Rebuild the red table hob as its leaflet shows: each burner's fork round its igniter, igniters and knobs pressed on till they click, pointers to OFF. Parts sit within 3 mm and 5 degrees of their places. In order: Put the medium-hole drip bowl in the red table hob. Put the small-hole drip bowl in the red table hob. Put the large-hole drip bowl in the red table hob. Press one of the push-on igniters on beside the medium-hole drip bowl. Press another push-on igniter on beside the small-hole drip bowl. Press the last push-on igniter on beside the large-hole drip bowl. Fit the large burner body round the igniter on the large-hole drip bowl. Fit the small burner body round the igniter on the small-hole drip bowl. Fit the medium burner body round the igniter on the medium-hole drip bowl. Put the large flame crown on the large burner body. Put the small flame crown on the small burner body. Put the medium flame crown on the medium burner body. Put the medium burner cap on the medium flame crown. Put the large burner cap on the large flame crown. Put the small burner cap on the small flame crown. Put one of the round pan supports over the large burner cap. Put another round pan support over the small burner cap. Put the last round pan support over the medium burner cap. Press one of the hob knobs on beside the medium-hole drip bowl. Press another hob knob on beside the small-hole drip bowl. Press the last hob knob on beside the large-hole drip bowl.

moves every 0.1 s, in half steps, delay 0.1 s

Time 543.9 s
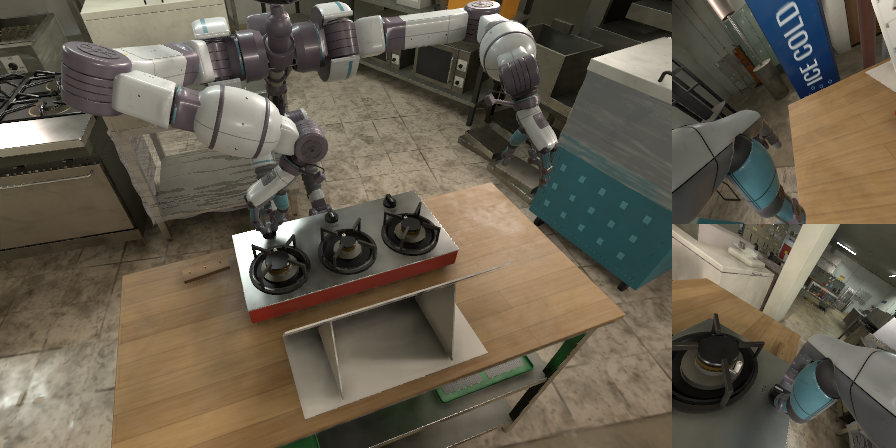C544 R454678433494600495405493470000t522546652i524574655m509555579e383580437 L629663468500600499444501583068t522502653i521382654m509446593e620611605

R499492501
R500490500
R501492501
hold
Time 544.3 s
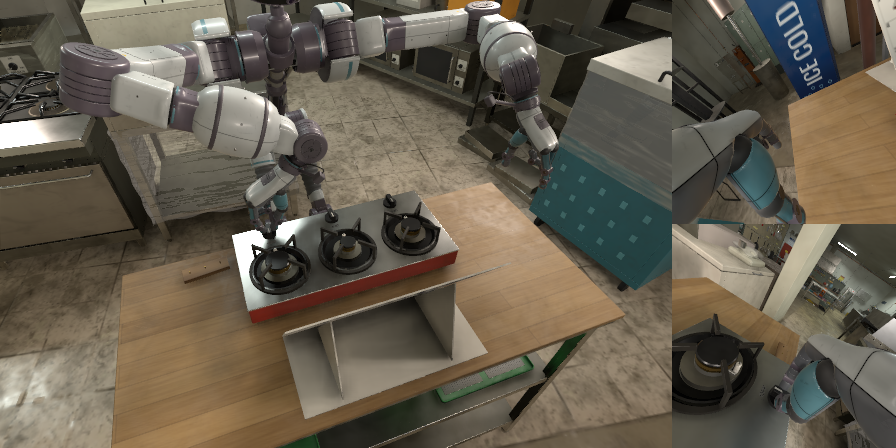C544 R454678433494600496405493470000t522545652i524574655m509555579e382580437 L629663467500600499444501583068t522502653i521382654m509446593e620611605

hold
Rt500506499i501492498
Rt500502499i500497499
Rt500499500i500501500
hold
Rt500499500
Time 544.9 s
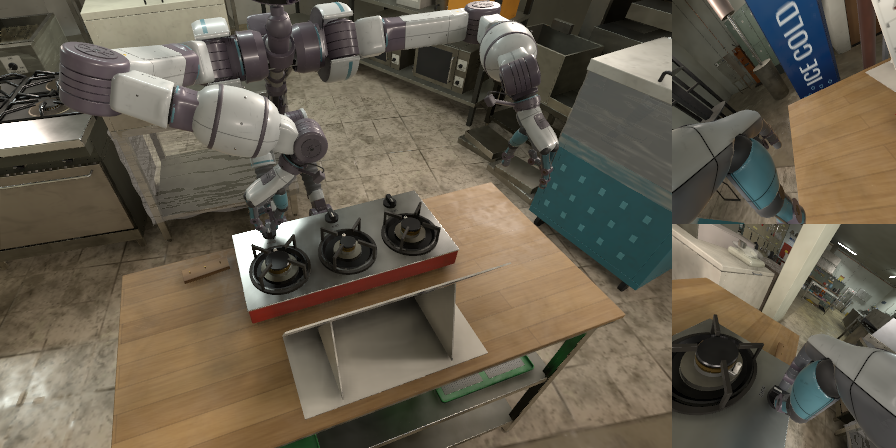C544 R454677433494600496405493470001t522544653i524576655m509555579e382579437 L629663467500600499444501583068t522502653i521382654m509446593e620611605

Rt500499500i500501500
Rt500497500i499503500
Rt500494500i499505499m500499503
Rt500494500m500500505
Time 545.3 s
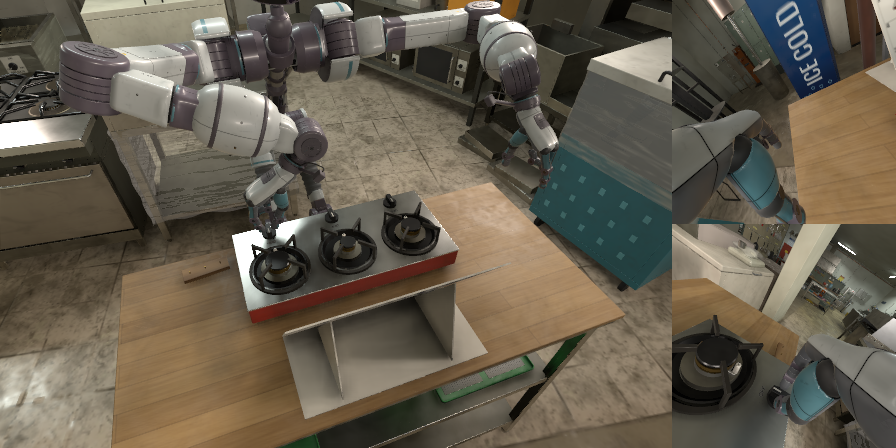C544 R454677433494600496405493470005t522541653i523579655m509555579e382579437 L629663467500600499444501583068t522502653i521382654m509446593e620611605

Rt500495501i500502500m500497507
Rm500499508
Rt499498500i500499500m500501505
Rm500502505
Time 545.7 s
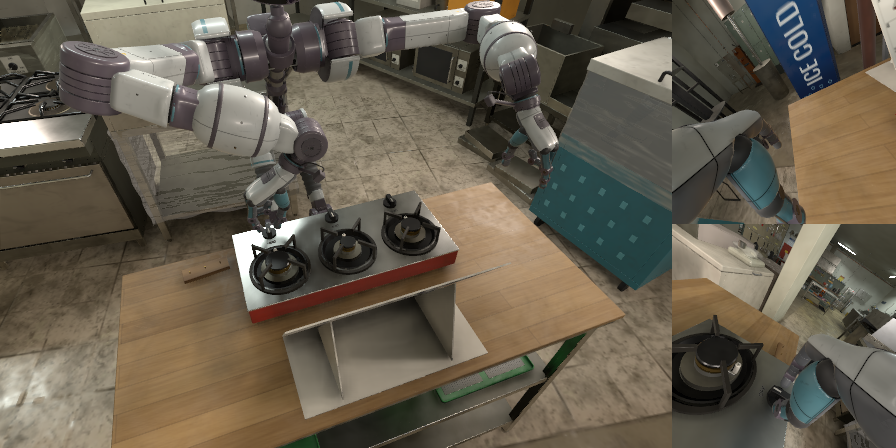C544 R454677433494600496405493470011t522536653i523581655m509554588e382579437 L629663467500600499444501583068t522502653i521382654m509446593e620611605

Rm500500503
Rm500500503
R500498500t500498500i500502500m500500502e503490503
R500480500t500494500i499506500
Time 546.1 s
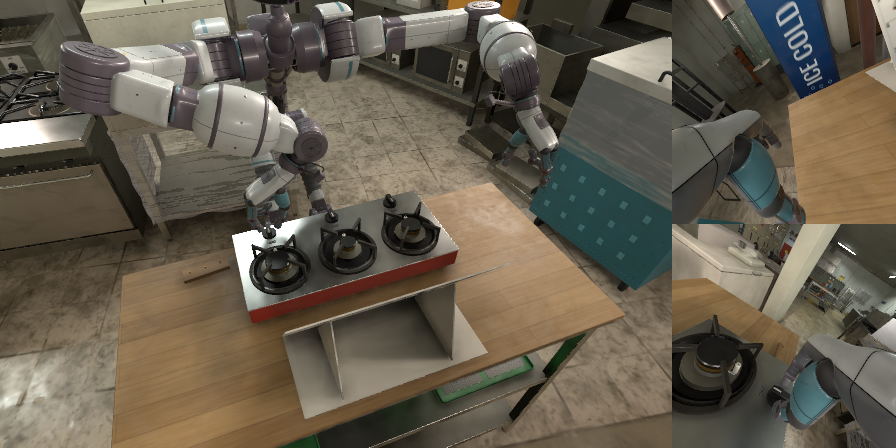C544 R454677433494600496405493470012t521535653i523581655m509554592e382579437 L629663467500600499444501583068t522502653i521382654m509446593e620611605

R497460497500498500500t500491500i499509500
R481444488500492500500t500490501i498510500
R463436474501484499500t500489501i499510500
R441438459501472499500t500489500i499510500
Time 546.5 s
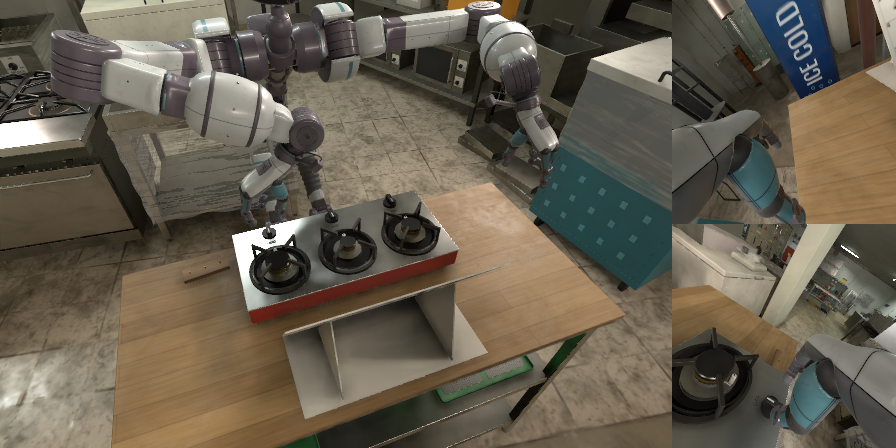C544 R451666430495600496407493464029t521524654i522593655m509554593e375574441 L629663467500600499444501583068t522502653i521382654m509446593e620611605

R424448450501460499500t501489500i500511500e383482548
R415462443501456499500t500489500i500511500
R413470441500454497500t500489500i500511500
R412478440500454497500t500489500i500511500e363530567
